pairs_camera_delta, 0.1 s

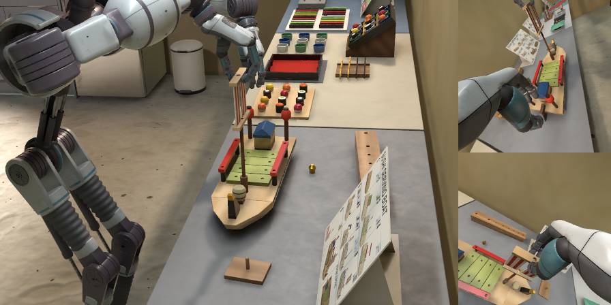R 26 -206 1705, 7 88 47, 96 6 -26, 16, tips 22 38 153, 33 74 155, 9 75 154. L 74 -244 2159, 5 90 43, -34 -39 86, 46, tips 21 -25 153, 33 -91 155, 9 -92 155. Base. Camera 1000, -6 -89 -45

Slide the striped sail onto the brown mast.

R: position x=+0 y=+5 z=+3 rotation rx=-0.1 ry=+0.0 rz=+0.0 grip=-15 thumb thumb_x=+4 thumb_y=+25 thumb_z=-9 index index_x=-2 index_y=-15 index_z=-6 middle middle_x=-2 middle_y=-11 middle_z=-4 | L: position x=+0 y=+0 z=+0 thumb thumb_x=+0 thumb_y=+0 thumb_z=+0 index index_x=+0 index_y=-1 index_z=+0
